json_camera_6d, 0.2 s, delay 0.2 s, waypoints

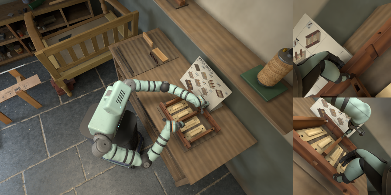R 238 228 1304, 0 49 87, 89 -39 22, 34, tips 12 16 104, 18 63 105, 3 63 105. L 475 87 1445, 2 50 86, -89 40 -22, 15, tips 13 -24 104, 18 -51 105, 4 -51 105. Base. Camera 1388, 0 -50 -87
{"right": {"position": [0.238, 0.228, 1.304], "rotation": [-0.449, -0.775, 0.444, 0.893, -0.392, 0.219], "gripper": 0.034, "thumb": [0.012, 0.016, 0.104], "index": [0.018, 0.063, 0.105], "middle": [0.003, 0.063, 0.105]}, "left": {"position": [0.475, 0.087, 1.445], "rotation": [0.454, 0.766, -0.454, -0.891, 0.399, -0.217], "gripper": 0.015, "thumb": [0.013, -0.024, 0.104], "index": [0.018, -0.051, 0.105], "middle": [0.004, -0.051, 0.105]}, "base": [0.000, 0.000, 0.000]}

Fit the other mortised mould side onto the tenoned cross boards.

{"right": {"position": [0.238, 0.228, 1.304], "rotation": [-0.443, -0.777, 0.447, 0.897, -0.386, 0.216], "gripper": 0.034, "thumb": [0.013, 0.017, 0.104], "index": [0.019, 0.063, 0.105], "middle": [0.003, 0.063, 0.105]}, "left": {"position": [0.474, 0.091, 1.450], "rotation": [0.454, 0.770, -0.447, -0.891, 0.396, -0.223], "gripper": 0.000, "thumb": [0.015, -0.043, 0.097], "index": [0.017, -0.040, 0.100], "middle": [0.003, -0.044, 0.102]}, "base": [0.000, 0.000, 0.000]}
